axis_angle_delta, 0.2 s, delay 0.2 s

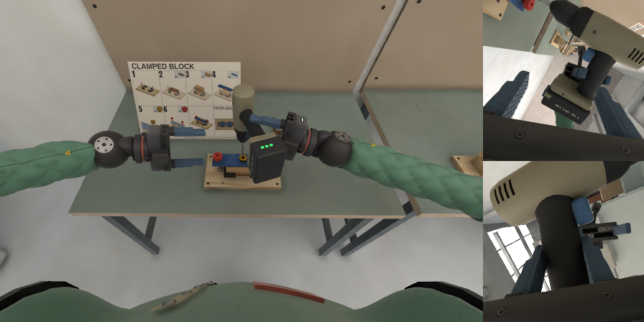R 522 -27 1106, 23 97 11, -18 16 -97, 43. L 499 110 1057, 20 -96 -21, 28 -15 95, 83. Base. Head 0 54. Camera 133 1 1513, 58 0 -82, 0 -100 0

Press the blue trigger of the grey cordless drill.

right position: 0.2 0.0 -0.8; rotation: 0.93 -0.32 -0.20 0.4; gripper: 3.8
left position: 0.0 0.0 0.0
base: 0.0 0.0 0.0
head: 0.1 -0.1
